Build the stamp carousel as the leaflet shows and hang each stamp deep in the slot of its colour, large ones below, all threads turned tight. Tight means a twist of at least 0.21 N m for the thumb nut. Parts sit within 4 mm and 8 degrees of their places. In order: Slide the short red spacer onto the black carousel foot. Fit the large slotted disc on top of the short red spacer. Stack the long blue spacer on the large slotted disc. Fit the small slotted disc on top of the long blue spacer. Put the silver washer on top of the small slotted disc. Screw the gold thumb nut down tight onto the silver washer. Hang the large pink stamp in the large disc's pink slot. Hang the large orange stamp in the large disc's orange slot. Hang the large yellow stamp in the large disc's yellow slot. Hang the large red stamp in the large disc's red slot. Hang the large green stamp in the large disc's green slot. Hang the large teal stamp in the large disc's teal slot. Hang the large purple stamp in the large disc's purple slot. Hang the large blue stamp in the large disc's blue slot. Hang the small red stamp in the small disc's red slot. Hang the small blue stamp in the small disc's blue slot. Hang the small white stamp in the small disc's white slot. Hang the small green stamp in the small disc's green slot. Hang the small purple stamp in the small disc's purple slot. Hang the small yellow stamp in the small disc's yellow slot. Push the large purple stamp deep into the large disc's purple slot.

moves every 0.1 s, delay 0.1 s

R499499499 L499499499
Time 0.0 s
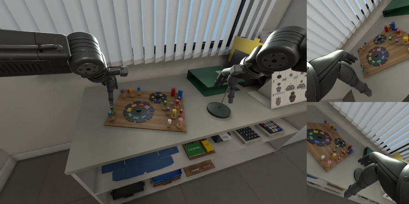C539 R561567343500600500490500599081t513490603i518589604m503590605r489590602l476588586e611515261 L463570343500600500510500401081t513510603i518411604m503410605r489410602l476412586e403516276 E494539

B502498496
B507494487
B514488474
L503501501 B521481461
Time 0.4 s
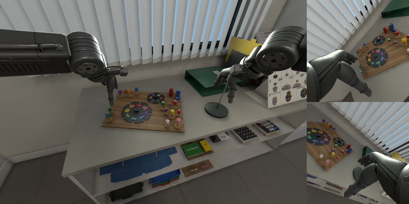C539 R562567343500600500490500599081t513490603i518589604m503590605r489590602l476588586e611515262 L463569343500600500510500401081t513510603i518411604m503410605r489410602l476412586e403516275 E494539

B526475449
B531469439
R503500498 B535465432
B538463426
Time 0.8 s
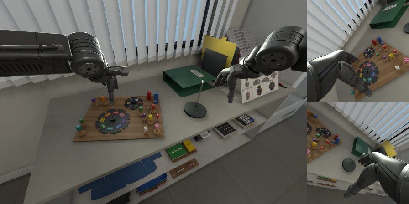C539 R562567343500600500490500599081t513490603i518589604m503590605r489590602l476588586e609515262 L463570343500600500510500401081t513510603i518411604m503410605r489410602l476412586e401516271 E494539

B539461422
B539460421
B539461424
B537464428
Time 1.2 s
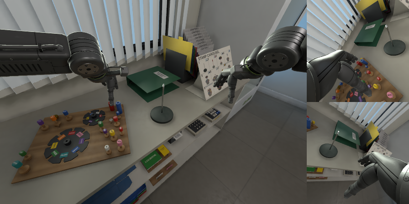C540 R562567343500600500490500599081t513490603i518589604m503590605r489590602l476588586e608515261 L463570343500600500510500401081t513510603i518411604m503410605r489410602l476412586e400516270 E494539

B534467433
B529471442
B525476452
B519483464
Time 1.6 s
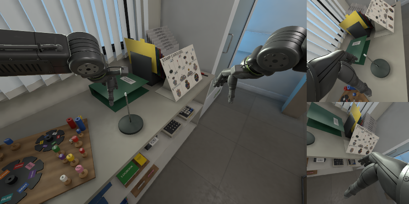C540 R561567342500600500490500599081t513490603i518589604m503590605r489590602l476588586e609515260 L463570342500600499510500401081t513510603i518411604m503410605r489410602l476412586e400516271 E494539

L497499498 B512489477
hold
hold
hold
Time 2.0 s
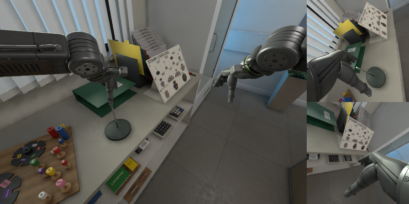C540 R561567342500600500489500599081t513490603i518589604m503590605r489590602l476588586e611515260 L462570342500600500510500401081t513510603i518411604m503410605r489410602l476412586e402516275 E494539

hold
hold
hold
hold
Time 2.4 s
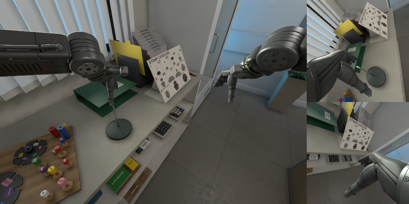C539 R561567343500600500490500599081t513490603i518589604m503590605r489590602l476588586e611515261 L463570343500600500510500401081t513510603i518411604m503410605r489410602l476412586e403516276 E494539

hold
hold
hold
hold
E502500
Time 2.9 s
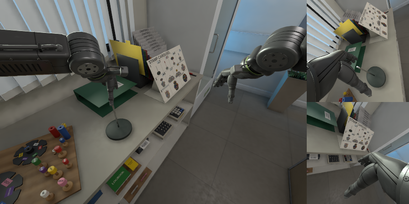C539 R561567343500600500490500599081t513490603i518589604m503590605r489590602l476588586e611515261 L463570343500600500510500401081t513510603i518411604m503410605r489410602l476412586e403516276 E494539

E517502
E545504
E580508
E611510
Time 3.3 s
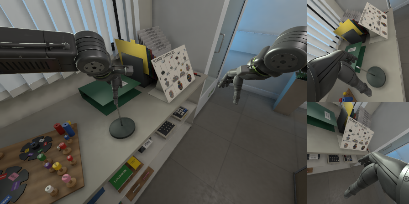C540 R568567339500600500496500600081t513490603i518589604m503590605r489590602l476588586e613515254 L470570345500600500504500400081t513510603i518411604m503410605r489410602l476412586e406516281 E498540

E631513
E638513
E629512
E607510
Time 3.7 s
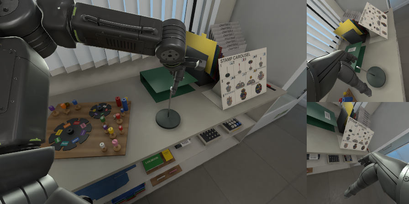C543 R613566292500600500544500590081t513490603i518589604m503590605r489590602l476588586e611514196 L530569345500600500456500410081t513510603i518411604m503410605r489410602l476412586e443515320 E527543

E572507
hold
hold
hold
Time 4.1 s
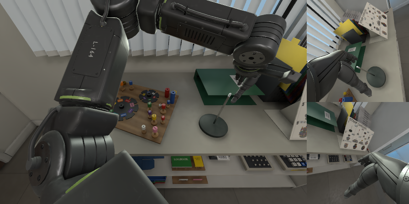C544 R629565247500600500574500567081t513490603i518589604m503590605r489590602l476588586e592513158 L570568326500600500426500433081t513510603i518411604m503410605r489410602l476412586e481514335 E548545

hold
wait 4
Li501500500r500509501l500502501
Lm501500500r500536496l502520506
Li502500500m502500500r502554473l505545497
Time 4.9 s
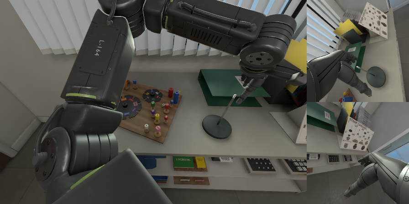C545 R629565244500600500575500566081t513490603i518589604m503590605r489590602l476588586e591513156 L572568325500600500425500434081t513510603i518411604m503410605r489412602l476413586e483514335 E549545

Lr502544457l506552473
Lr502521462l504533460
hold
Ll500500488
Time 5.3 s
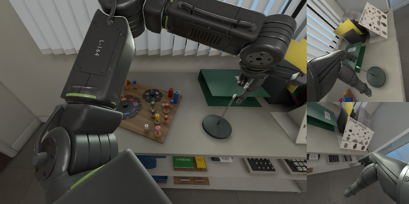C545 R629565244500600500575500566081t513490603i518589604m503590605r489590602l476588586e591513156 L572568325500600500425500434081t513510603i520411604m505410605r491467564l482468565e483514335 E549545

Li500501500r500499495l500499496
R491500510501495501500 L492504510499500499500t500494501i500509501m500506500l500500498
R480500526501488502500 L482511527497501498500t500489501i500514501m500512500
R469503542502481504500 L472520543495502496500t500489501i500514501m500512500
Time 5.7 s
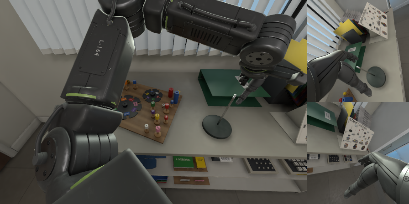C545 R629565245500600500575500566081t513490603i518589604m503590605r489590602l476588586e591513157 L572568325500600500425500434081t513509604i520414605m505412605r491466556l482467551e482514335 E549545

R462507552502477504500 L466527552494502495500t500488500i500511500m500512500e452533522
R459511556503475505500 L464532555494502495500t500490500i500504500m500505500e450536519
R459514556503475505500 L464534554494502495500t500495500i500503500m500505500e452535514
R459515556504474506500 L465534553494503495500t500498500i500501500m500501500
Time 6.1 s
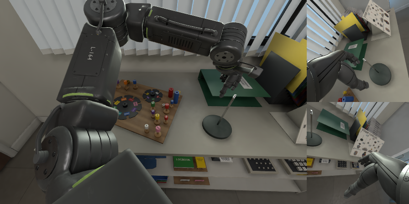C545 R619567258496600501559502581081t513490603i518589604m503590605r489590602l476588586e594510166 L563575339504600494423499436054t513495604i520429606m505426605r491466555l482467550e469523341 E549545

R459515556504474506500 L465534553494503495500t500491500i500505500m500506500r500500499l500500499
R459515556504474506500 L464535554494502495500t500498500i500501500m500503500r500500501
R459515556504474506500 L464535555494502495500t500493500i500504500m500504500r501500500
R462515551504477506500 L464535554494502495500t500503500i500498500m500499500r500500501
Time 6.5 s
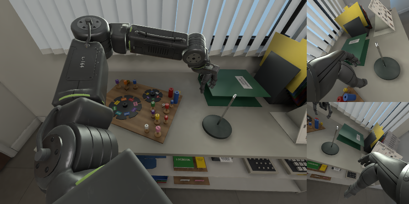C545 R607572276489599501535502594081t513490603i518589604m503590605r489590602l476588586e599511180 L553586355509599487421499439044t513488605i520432606m505431605r492466555l482467550e455535344 E549545

R467514544503480505500 L465535554494502495500m500499500l501500500
R475512532503485504500 L465535553495502495500m500499500e483522499
R483510521502489503500 L465535553495502495500
R491507511 L465535553495502495500
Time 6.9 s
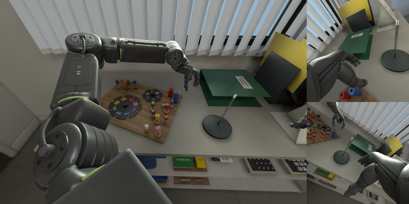C545 R596576290484599500513502599081t513490603i518589604m503590605r489590602l476588586e603515194 L543597372514597479420499441047t513490605i520431606m505430605r492466556l482467550e447544344 E549545

L465534553495502495500
L468532550495502495500
L472529544496502496500
L477524535497501497500
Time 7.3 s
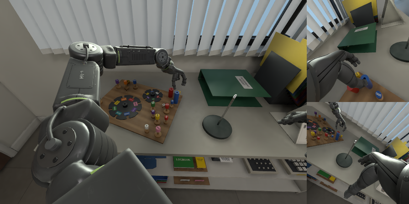C545 R594578293483598501507501600081t513490603i518589604m503590605r489590602l476588586e604517197 L532608388518594473418499443048t513491605i520430606m505430605r492466556l482467550e446551345 E549545

L483520525498501497500
L488514517
L493510510
hold
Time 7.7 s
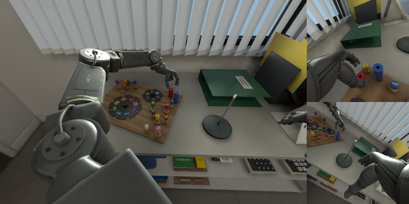C545 R594578293482598501507500600081t513490603i518589604m503590605r489590602l476588586e604517197 L526615398521593469417500444048t513491605i520430606m505430605r492466556l482467550e449556346 E549545

L498502501500500500500
hold
hold
hold
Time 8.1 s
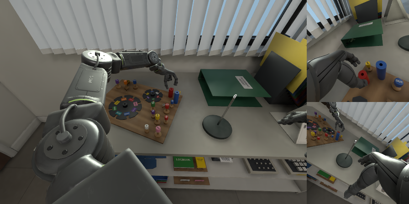C545 R594578293482598501507500600081t513490603i518589604m503590605r489590602l476588586e604517197 L525616399521593469417500444048t513491605i520430606m505430605r492466556l482467550e450557346 E549545

hold
hold
R499499498 L500498498
R499499497 L500498497
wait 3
L500500498t500499500m500501500
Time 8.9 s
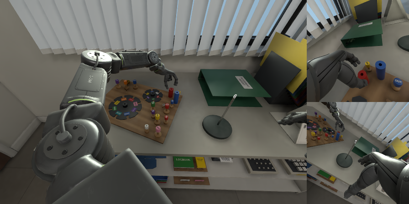C545 R594578293482598501507500600081t513490603i518589604m503590605r489590602l476588586e604517196 L525616399521593469417500444048t513491605i520430606m505430605r492466556l482467550e450557346 E549545

R500499499 L500507498t500495500i500504500m500505500
L500515498
L500520498t500495500i500505500m500505500
L500520498t500496500i500505500m500505500
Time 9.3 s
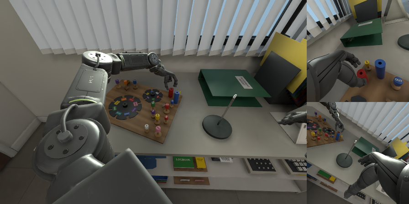C545 R594578293482598501507500600081t513490603i518589604m503590605r489590602l476588586e604517196 L525619399521593469417500444040t513487605i520434606m505434605r492466556l482467550e450558346 E549545

L500515498t500496500i500506500m500505500e507503501
L500509498t500496500i500506500m500505500e506501501
L500504499t500496500i500506500m500505500
Lt500496500i500506500m500505500
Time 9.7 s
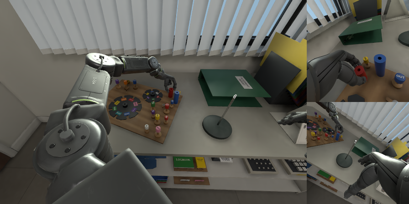C545 R594578293482598501507500600081t513490603i518589604m503590605r489590602l476588586e604517196 L526624399521593469417500444029t513483605i520441606m505440605r492466556l482467550e452559346 E549545

Lt500495500i500506500m500505500
Lt500495500i500506500m500505500
Lt500499500i500502500m500501500
Lt500493498i499504498m500503498r500500499
Lt501486496i499506497m500506497r500500497l500500498
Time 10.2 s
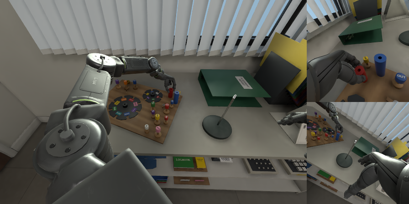C545 R594578293482598501507500600081t513490603i518589604m503590605r489590602l476588586e604517197 L525625399521593469417500444022t513480605i520446606m505444606r492466556l482467550e452560346 E549545

Lt501483495i499508497m500508497
L500497498
L500486498500502500500t501484495i499509498m500508497r500500498l501500498
L501473498500504500500m499509497r500500498
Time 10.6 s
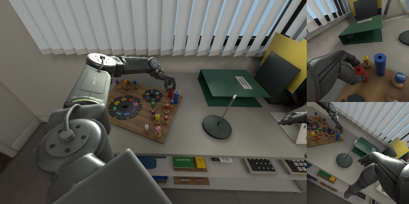C545 R594578293482598501507500600081t513490603i518589604m503590605r489590602l476588586e604517197 L525625399521593469417500444020t513478604i520446605m505445605r492466553l482467548e452560346 E549545

L504459497500506500500r500500498l501500498
L510450494500507500500
L522447489500508500500r500500498l500500498
L535447483500508500500
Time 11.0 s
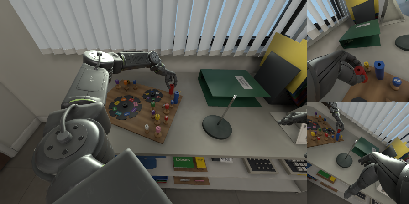C545 R594578293482598501507500600081t513490603i518589604m503590605r489590602l476588586e604517196 L527615398520593468414500448019t513478604i520447605m505445605r492467551l483467546e452556346 E549545

L547451477500508500500e525479503
L553455473500507500500r500499498l500499499
L556458470500507500500
L556460468500507500500
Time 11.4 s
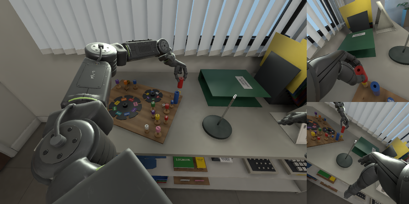C545 R594578293482598501507501600081t513490603i518589604m503590605r489590602l476588586e604517196 L539600393517593466410500456019t513478604i520447605m505445605r492466549l482467544e457550347 E549545

L554461464500507500500
L552461459500507500500e533479498
L547461454500507500500r500499499l500499499e527477496
L543460450500507499500e525477496
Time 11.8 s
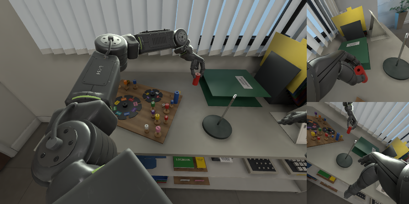C545 R594578293482598501507501600081t513490603i518589604m503590605r489590602l476588586e604517196 L556588383514593465407500462019t513478604i520447605m505445605r492466548l482466544e467544347 E549545

L538461447500508499500e521479495
L534462444500508499500e519478494
L530464441500508500500r499499499
L528466439500507500500
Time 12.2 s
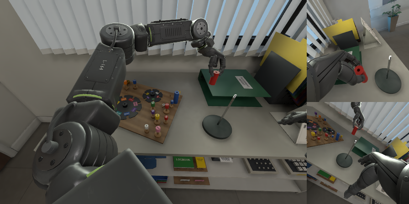C545 R594578293482598501507500600081t513490603i518589604m503590605r489590602l476588586e604517197 L568576367511593464405500470019t513478604i520447605m505445605r492465547l482465543e473537346 E549545

L524473443500506500500
L520481449500506500500
L515491460
L511500471500503500500e510495497
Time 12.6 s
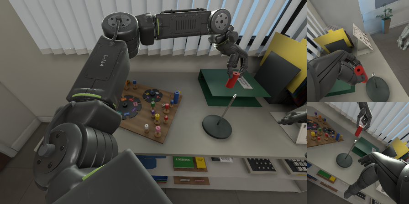C545 R594578293482598501507500600081t513490603i518589604m503590605r489590602l476588586e604517197 L576567350509593464403500477019t513478604i520447605m505445605r491464547l482465543e477531344 E549545

L506505482e507497498
L503506490500502499500
hold
hold
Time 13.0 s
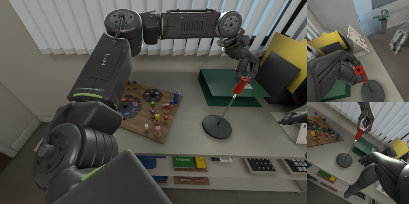C545 R594578293482598501507500600081t513490603i518589604m503590605r489590602l476588586e604517197 L579568343507593464402500479019t513478604i520447605m505445605r491464547l482465543e479530343 E549545

L499501499499500500500
L499500499
hold
hold
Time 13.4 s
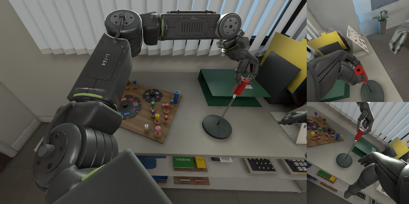C545 R594578293482598501507500600081t513490603i518589604m503590605r489590602l476588586e604517197 L580568342508593463402500480019t513478604i520447605m505445605r491464547l482465543e479530343 E549545

hold
hold
L499500500501500500500
hold
hold
L499499499
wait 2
L499500498
L499502498501500499500
L499505497502500499500
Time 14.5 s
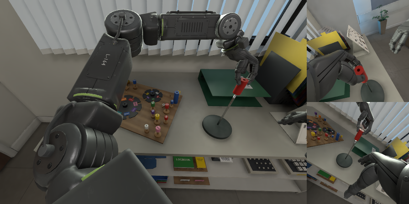C545 R594578293482598501507500600081t513490603i518589604m503590605r489590602l476588586e604517197 L579569343508593463402500480019t513478604i520447605m505445605r491464547l482465543e479530343 E549545

L500506498
L500507498
L500507499
L499507499
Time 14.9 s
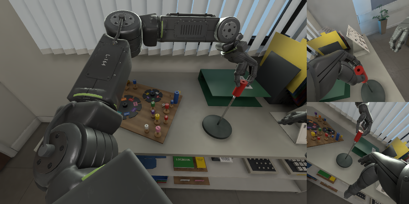C545 R594578293482598501507500600081t513490603i518589604m503590605r489590602l476588586e604517197 L580571342508593465402501480019t513478604i520447605m505445605r491464547l482465543e479530343 E549545

L499507499
L499507499
L499507498
L499507499
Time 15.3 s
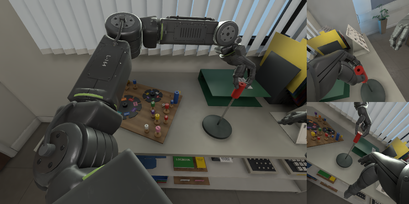C545 R594578293482598501507500600081t513490603i518589604m503590605r489590602l476588586e604517197 L579573342508593465402501480019t513478604i520447605m505445605r491464547l482465543e479532344 E549545

L499507499
L499506499
hold
Lt502484496i498509497m501508497
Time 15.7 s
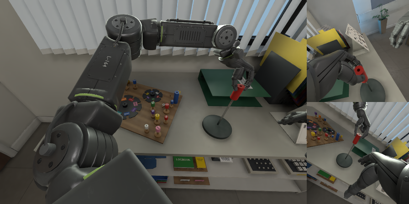C545 R594578293482598501507500600081t513490603i518589604m503590605r489590602l476588586e604517197 L579575342508593465402501480019t513478604i520447605m505445605r491464547l482465543e479533344 E549545

hold
L500500499
hold
hold
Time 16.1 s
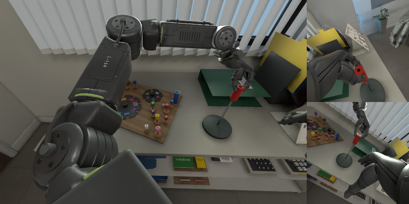C545 R594578293482598501507500600081t513490603i518589604m503590605r489590602l476588586e604517197 L580576342508593465402501480019t513478604i520447605m506445605r491464547l482465543e479533344 E549545

hold
L499516499
L499534499e504512503
L499549499e506517504
L499554499500500501500
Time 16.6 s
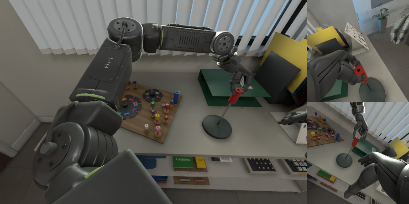C545 R594578293482598501507500600081t513490603i518589604m503590605r489590602l476588586e604517197 L580582343508593465402501480019t513478605i520447605m506445605r491464547l482465543e479534345 E549545

L499556499
L499557498
L499557499
L499556499
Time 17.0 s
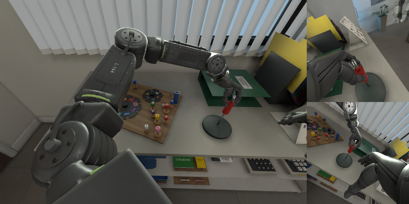C545 R594578293482598501507500600081t513490603i518589604m503590605r489590602l476588586e604517197 L580599342507593465402500480019t513478605i520447605m506445605r491464547l482465543e481541346 E549545

L499550499e511524501
L500543499
L500534499501499500500
L499526499
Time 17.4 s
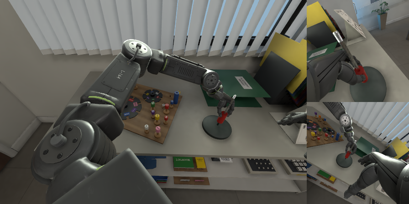C545 R594579293482598501507500600081t513490603i518589604m503590605r489590602l476588586e604518197 L580615342507593465402500480019t513478605i520447605m506445605r491464547l482465543e483549346 E549545

L499517499
L499510499
hold
hold
